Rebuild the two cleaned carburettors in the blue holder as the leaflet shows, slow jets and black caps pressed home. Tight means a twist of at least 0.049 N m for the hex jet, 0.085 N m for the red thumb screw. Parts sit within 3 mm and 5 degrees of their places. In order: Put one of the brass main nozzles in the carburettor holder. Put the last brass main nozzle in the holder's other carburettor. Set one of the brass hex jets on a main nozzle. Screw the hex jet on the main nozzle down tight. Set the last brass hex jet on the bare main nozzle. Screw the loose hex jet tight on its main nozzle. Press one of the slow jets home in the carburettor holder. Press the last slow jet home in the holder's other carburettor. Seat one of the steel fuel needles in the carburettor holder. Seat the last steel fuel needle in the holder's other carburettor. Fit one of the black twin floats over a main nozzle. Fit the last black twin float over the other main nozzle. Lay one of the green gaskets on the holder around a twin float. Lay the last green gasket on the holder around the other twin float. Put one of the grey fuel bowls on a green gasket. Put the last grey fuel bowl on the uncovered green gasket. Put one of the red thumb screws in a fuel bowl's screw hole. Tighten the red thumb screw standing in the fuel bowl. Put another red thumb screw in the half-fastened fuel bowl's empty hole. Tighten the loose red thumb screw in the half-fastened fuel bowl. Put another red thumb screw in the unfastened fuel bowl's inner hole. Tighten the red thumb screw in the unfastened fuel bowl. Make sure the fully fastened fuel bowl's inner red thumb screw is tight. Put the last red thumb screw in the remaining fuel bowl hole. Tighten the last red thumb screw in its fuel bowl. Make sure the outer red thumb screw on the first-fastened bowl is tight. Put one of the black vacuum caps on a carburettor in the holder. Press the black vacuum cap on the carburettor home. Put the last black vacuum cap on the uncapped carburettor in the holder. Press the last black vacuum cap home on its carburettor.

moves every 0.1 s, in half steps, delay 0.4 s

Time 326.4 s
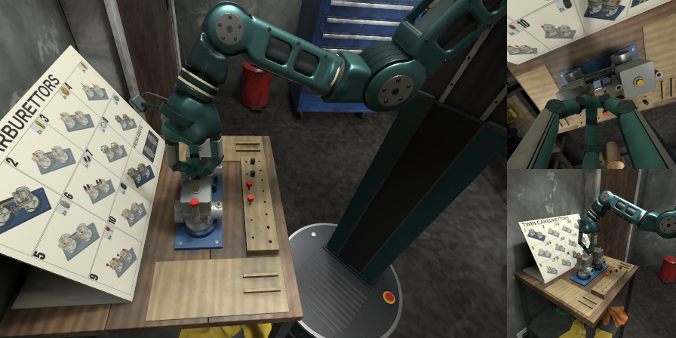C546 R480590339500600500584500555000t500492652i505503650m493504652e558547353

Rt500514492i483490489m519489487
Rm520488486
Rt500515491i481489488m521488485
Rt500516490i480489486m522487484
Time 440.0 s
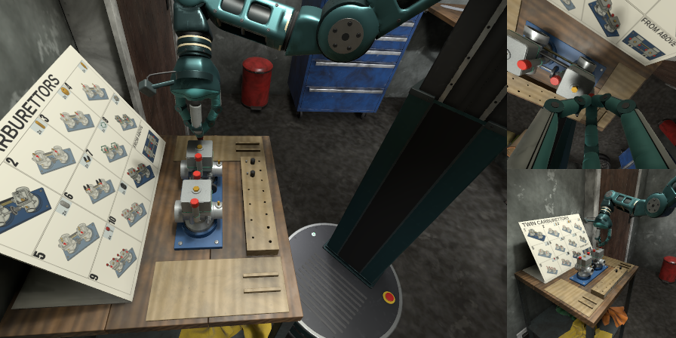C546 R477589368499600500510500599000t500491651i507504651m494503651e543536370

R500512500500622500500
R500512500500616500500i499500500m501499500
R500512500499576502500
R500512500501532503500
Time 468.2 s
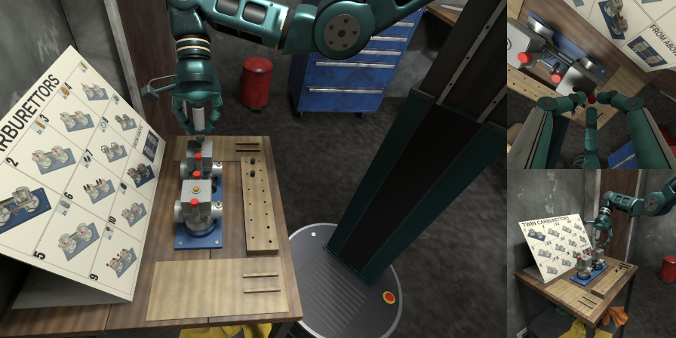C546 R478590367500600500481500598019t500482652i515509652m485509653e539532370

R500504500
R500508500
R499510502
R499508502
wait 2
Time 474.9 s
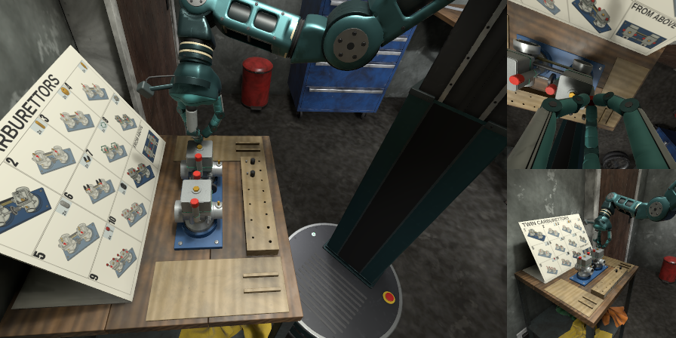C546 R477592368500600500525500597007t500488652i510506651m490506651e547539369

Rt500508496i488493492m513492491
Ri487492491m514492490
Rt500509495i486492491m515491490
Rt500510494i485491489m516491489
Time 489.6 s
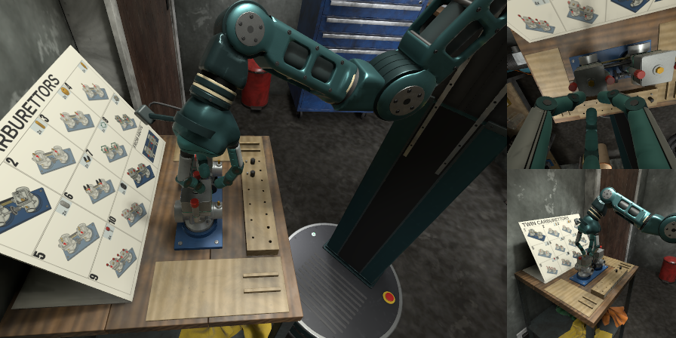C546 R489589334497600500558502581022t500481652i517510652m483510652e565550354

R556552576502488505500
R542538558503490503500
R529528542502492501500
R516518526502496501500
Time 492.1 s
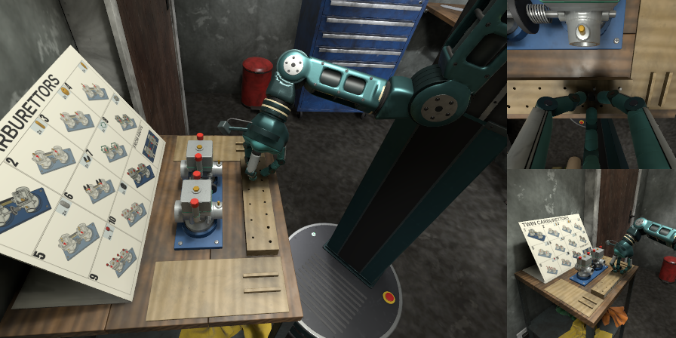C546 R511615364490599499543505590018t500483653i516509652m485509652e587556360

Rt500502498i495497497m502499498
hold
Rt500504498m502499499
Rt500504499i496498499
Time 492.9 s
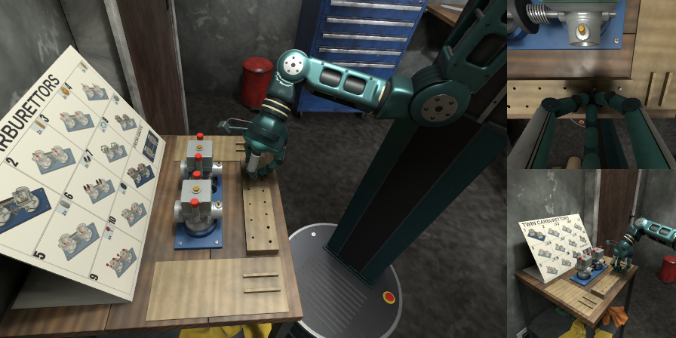C546 R511615364490599499543505590009t500487652i513508652m491505650e587556360

R497474492
R488470476499498502500
R477466454498498506500
R470464436499500508500
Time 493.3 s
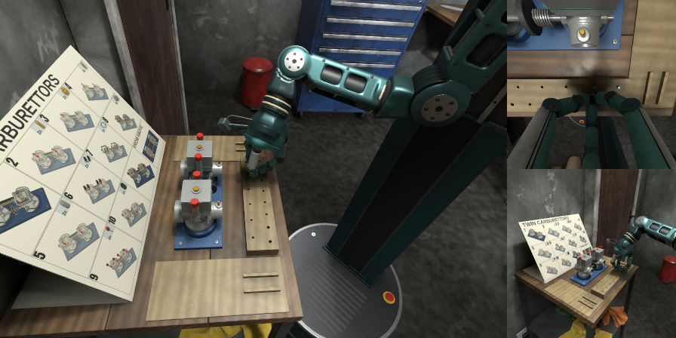C546 R511612364490599499543505590009t500487653i513508653m491505650e587556360

R464466419499500508500
R458468406498500510500
R458474406498500510500
R464478419499500508500
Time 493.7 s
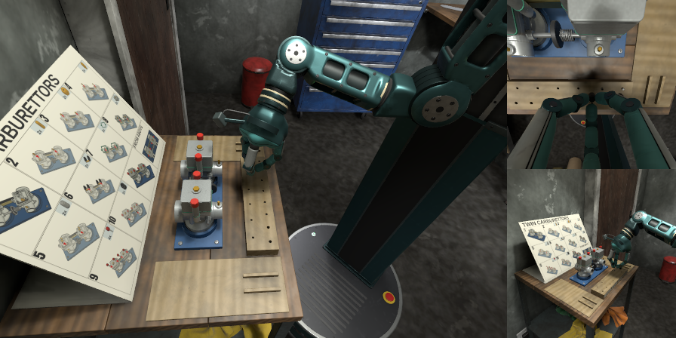C546 R507607358487599499542507591009t500487653i513508653m491505650e586556359

R471484439500500506500
R480490458500500506500
R488494476i495497498
R496498490
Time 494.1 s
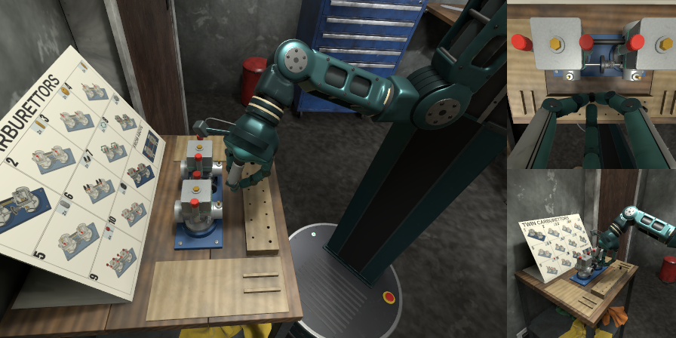C546 R498600338481598499541509591009t500487653i513508653m491505650e582555356

hold
hold
hold
hold
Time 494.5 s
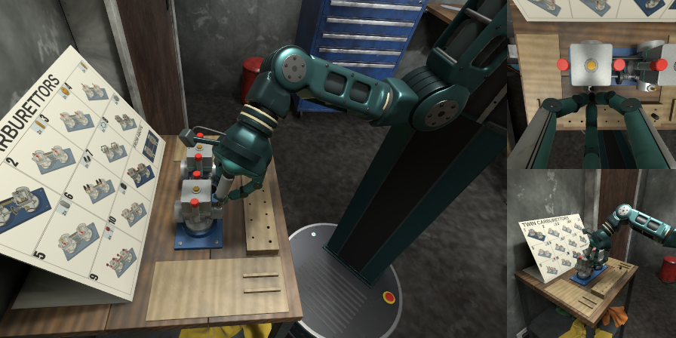C546 R495598332478598499541510590009t500487653i513508653m491505650e580555355

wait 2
R492506499
R486514499499500497500
R487518499
R493518501
R499514502
hold
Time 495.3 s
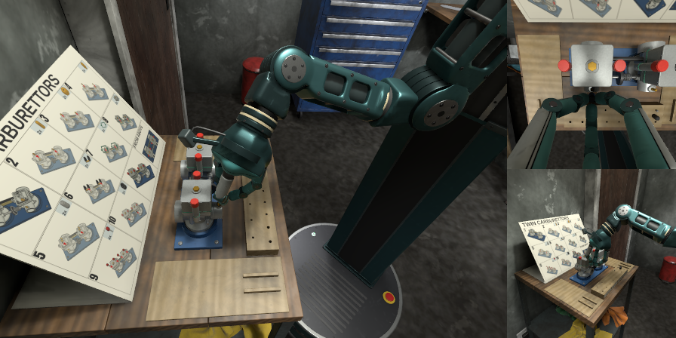C546 R494599331478598499541511591009t500487653i513508653m491505650e578554355

hold
hold
R500500500t500502499i497499498
Rt500499500i499500500
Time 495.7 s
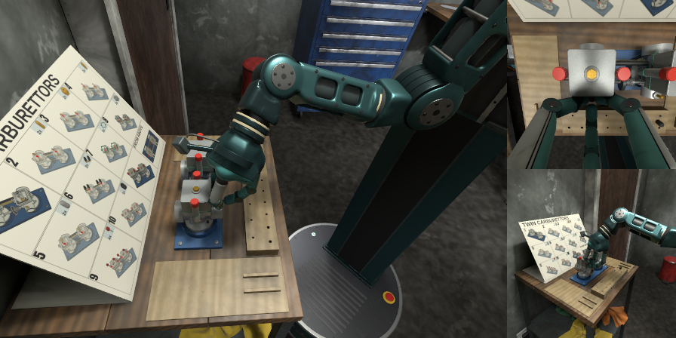C546 R493602332479598498541511590009t500487653i513507653m491505650e578554355

Ri501501500m499501500
Rt500499500i502501500m498501500
Rt500498500i502501500m497502500
Rt500497500i503502500m497502500
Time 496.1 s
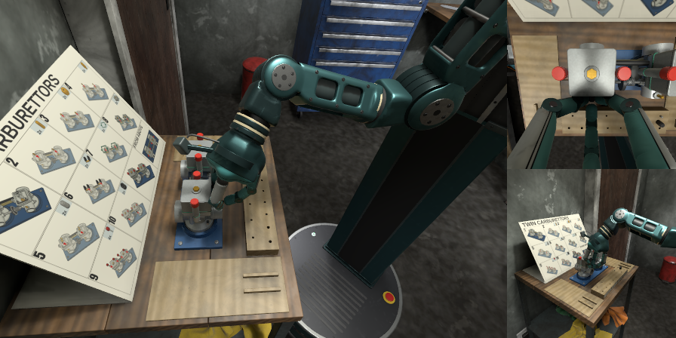C546 R493602331479598498541511590009t500486653i513508653m491505650e578554355

Rt500497500m498501500
hold
hold
hold
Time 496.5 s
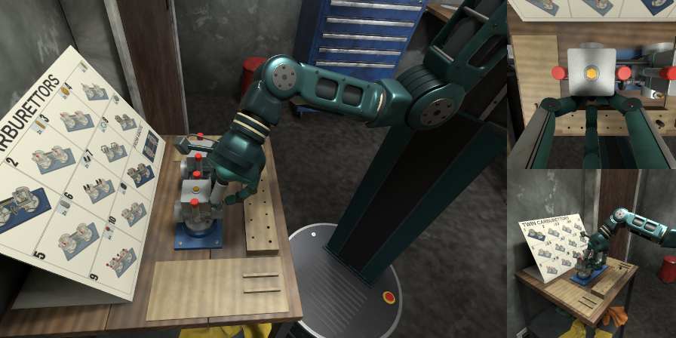C546 R493602332479598498541511590014t500484653i515509653m489506650e578554355

R500496500
R500488500
R498482499501500503500
R494480500501500509500
R494486500498500510500
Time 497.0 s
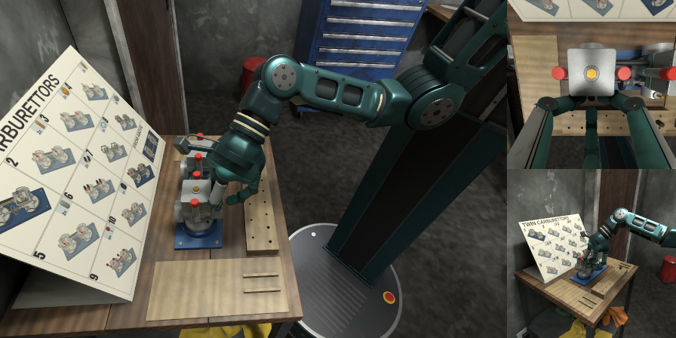C546 R493602332479598498541511590018t500482653i517510653m488507650e578554355

hold
hold
R496498499i501501500
hold
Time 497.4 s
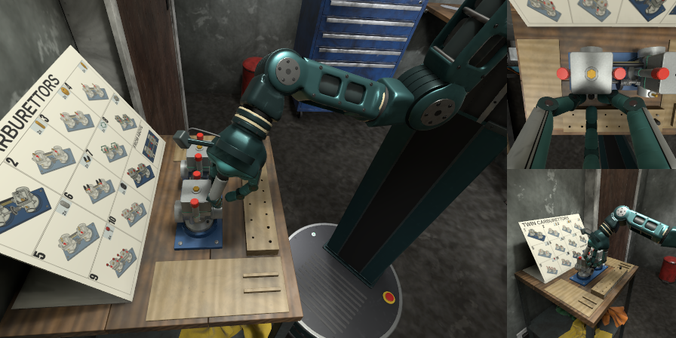C546 R493599332475597498541512590018t500482653i517510653m488507650e579555355

Ri502501500
hold
Rt500507499i496498500m500500502
hold
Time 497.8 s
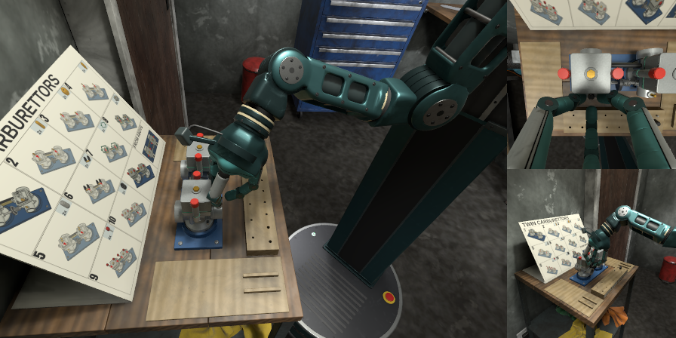C546 R492599332474597497541513590017t500482653i516509653m488507650e579555355

Rt500506500i495497500m501499502
Rt500505500i495497500m503498501
Rt500505500i496497500m504498500
Rt500505500i495497500m505497500
Rt500504500i495497500m505497500
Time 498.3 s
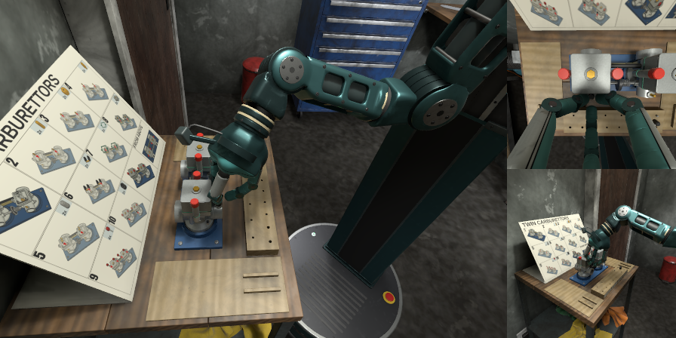C546 R492598332474597497541513590010t500488652i513507652m488507652e579555355

Ri495497500m505497500
R498504499t500505498i495497497m505497497
R500510500t500506497i494496496m507496496
R500514500
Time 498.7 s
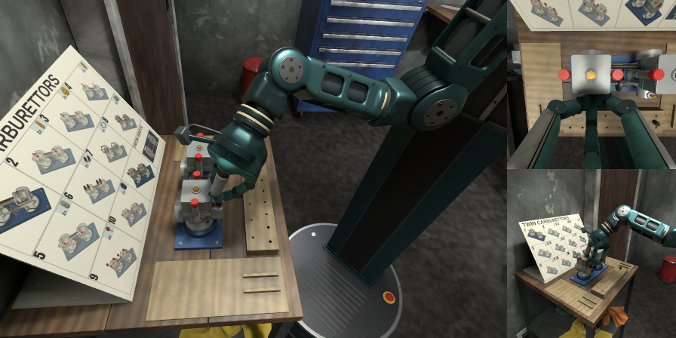C546 R492598332474597497541513590001t500493653i508505653m492505653e579555355

R500516500
R498516499
R500520500t500509496i491495495m509495495
R500526500
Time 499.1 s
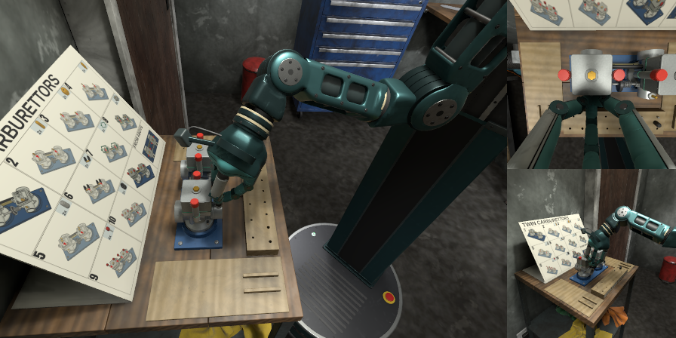C546 R492600331474597497541513590000t500493653i507504653m493504653e579555355

R500530500i490494495m510494494
R500530500t500510495i489493493m512493493
Rt500511495i488493493m513493492
Rt500512494i487492492m514492491
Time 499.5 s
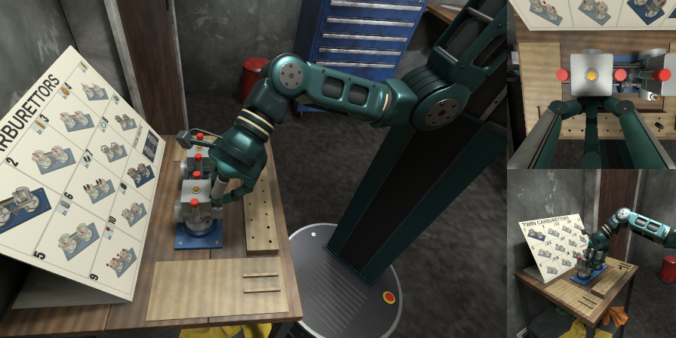C546 R492601331473596497541514590000t500494653i507504653m493504653e580555355

R500530500i486492492
Rt500513493i485491490m515491490
Rt500514493i483490490m516490489
Rt500515492i482490489m517490488
R500524500t500512493i485491490m515491490
R500514500t500502497i495497495m505497495
R500496500t500491499i506503499m494504499
R500476500t500487500i510506500m490506500
R501460507501500498500t500488501i511506501
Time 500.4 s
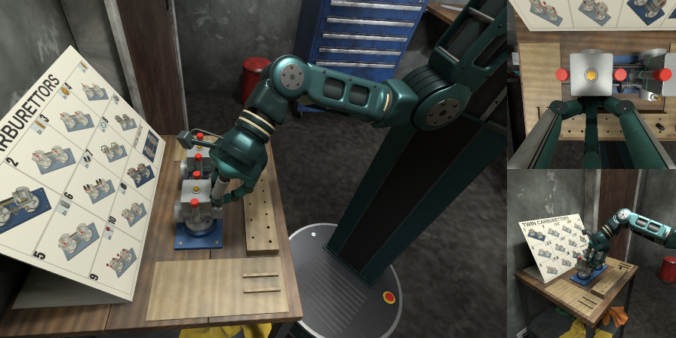C546 R492601331472596497541515590000t500494653i507504653m493504653e580555355

R507458525501500498500t500494501i511507502
R518478546502500494500i506503501
R526498564501500492500i501500501
R533516580501500492500i498499500
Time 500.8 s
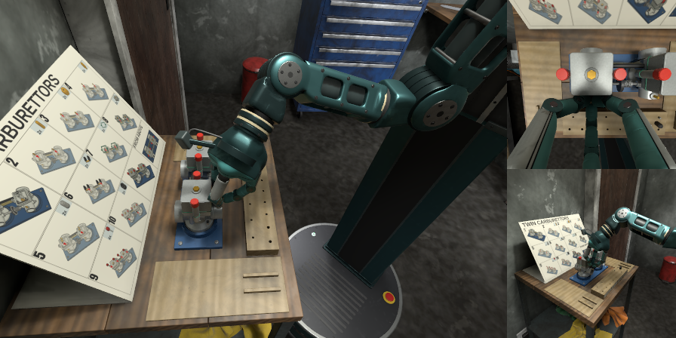C546 R492598331475597497541513590012t500484652i511506651m487507652e579555355

R538534593502500490500
R543544601502500490500
R544546606501500487500
R541542598500500489500
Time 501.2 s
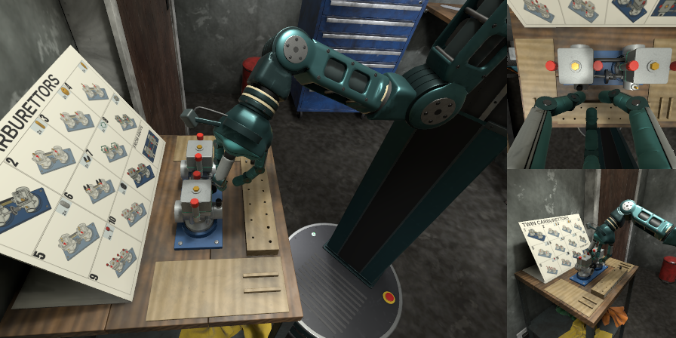C546 R496595342478597498541511590023t500480653i518511653m483510653e581555357

R532536582502500490500
R526528560503500493500
R518518542
R511512526501500496500
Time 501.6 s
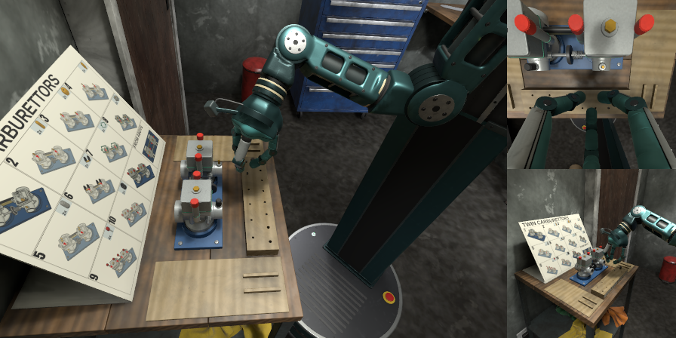C546 R505603362485599498542508590022t500480653i517510652m483510653e584555361

hold
hold
hold
hold
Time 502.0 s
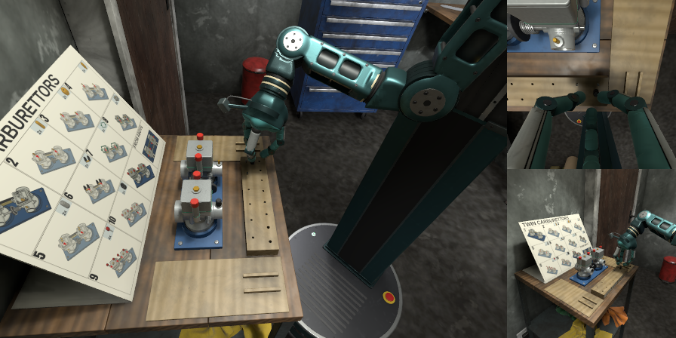C546 R510608374489599499542506590022t500480653i517510652m483510653e584555363

hold
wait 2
R500514500
R502530501
R502534501
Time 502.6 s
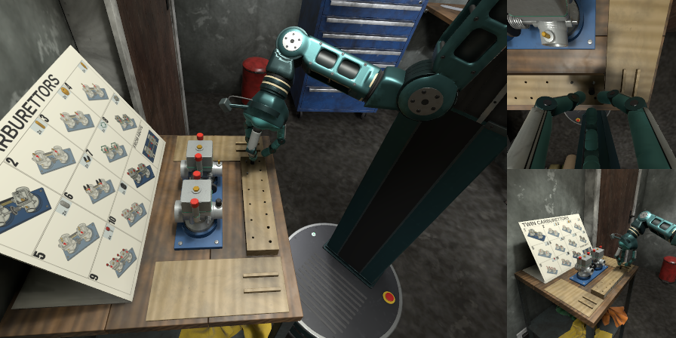C546 R510609375490599499542505590022t500480653i517510652m483510653e583555363

R500528500
R500516500
hold
hold
hold
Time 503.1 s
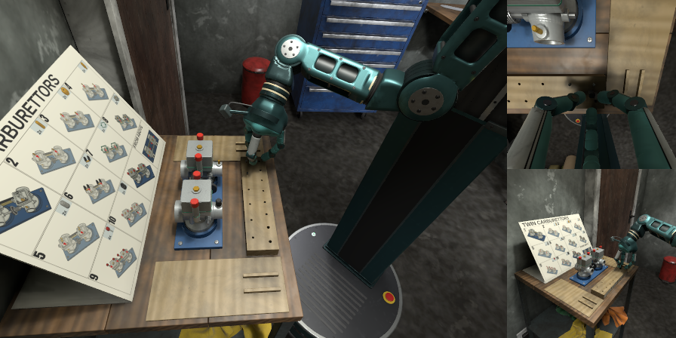C546 R511614375490600499542505590022t500480653i517510652m483510653e583555363

Rt500505500i496498500m504497500
hold
Rt500505500i496498500m505497500
Rt500505500i496498500m505497500
Rt500501499i499499499m501499499
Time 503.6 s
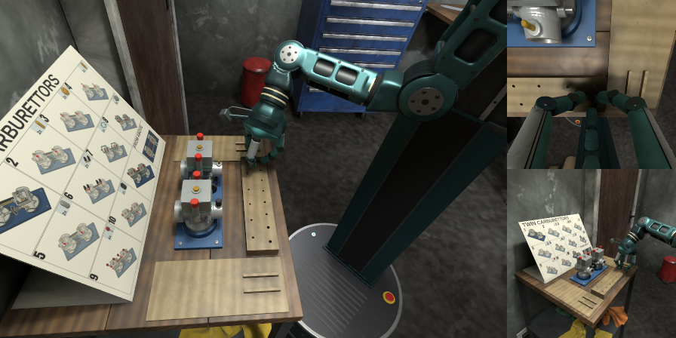C546 R510615375490599499542505590022t500481653i517510652m483510653e583555363

Rt500502498i496498498m503498498
Rt500502498
Rt500504499i495497498m503498499
R500496500
